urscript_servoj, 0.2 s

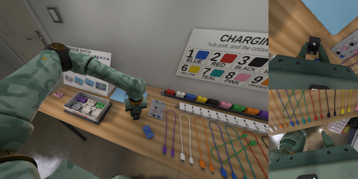R joints 121 107 -96 135 139 -127 73, 305 -439 931, 1 0 -100, 0 -100 0, 56. L joints 109 29 -116 112 109 -79 135, 453 113 795, 0 0 -100, 51 -86 0, 35. Torso joints 224. Base. Camera 194 27 1260, 67 24 -70, 34 -94 0
servoj([2.1190, 1.8753, -1.6724, 2.3626, 2.4225, -2.2087, 1.2805]) # right
rq_move(125) # right
servoj([1.9104, 0.5069, -2.0252, 1.9493, 1.8946, -1.3718, 2.3600]) # left
rq_move(174) # left
set_torso([0.224])
set_base([0.000, 0.000, 0.0000])

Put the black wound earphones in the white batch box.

servoj([2.1188, 1.8752, -1.6720, 2.3635, 2.4227, -2.2089, 1.2816]) # right
servoj([2.0095, 0.5646, -2.0180, 2.0109, 1.9915, -1.4118, 2.4136]) # left
rq_move(193) # left
